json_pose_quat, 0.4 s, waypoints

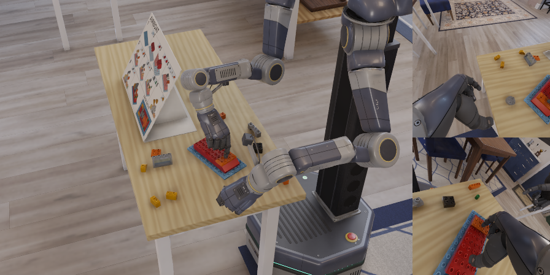R 425 4 56, 4 -12 -99, -30 95 -13, 50, tips 15 3 124, 14 93 126, 6 44 74, -10 40 66, -21 39 60. L 478 272 112, -27 -50 -82, -95 0 31, 47, tips 15 -4 124, 15 -89 125, 6 -43 74, -10 -40 66, -21 -39 60. Base. Camera 861 1092 1111, -26 -71 -66, -93 36 -2
{"right": {"position": [0.425, 0.004, 0.056], "rotation": [0.011, -0.153, 0.986, -0.064], "gripper": 0.050, "thumb": [0.015, 0.003, 0.124], "index": [0.014, 0.093, 0.126], "middle": [0.006, 0.044, 0.074], "ring": [-0.010, 0.040, 0.066], "little": [-0.021, 0.039, 0.060]}, "left": {"position": [0.478, 0.272, 0.112], "rotation": [0.288, 0.704, -0.645, 0.074], "gripper": 0.047, "thumb": [0.015, -0.004, 0.124], "index": [0.015, -0.089, 0.125], "middle": [0.006, -0.043, 0.074], "ring": [-0.010, -0.040, 0.066], "little": [-0.021, -0.039, 0.060]}, "base": [0.000, 0.000, 0.000]}

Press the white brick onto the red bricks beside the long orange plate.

{"right": {"position": [0.425, 0.003, 0.059], "rotation": [0.012, -0.152, 0.986, -0.068], "gripper": 0.049, "index": [0.015, 0.091, 0.125], "middle": [0.006, 0.044, 0.073], "ring": [-0.010, 0.040, 0.065]}, "left": {"position": [0.478, 0.271, 0.112], "thumb": [0.014, -0.004, 0.124], "little": [-0.021, -0.040, 0.059]}}
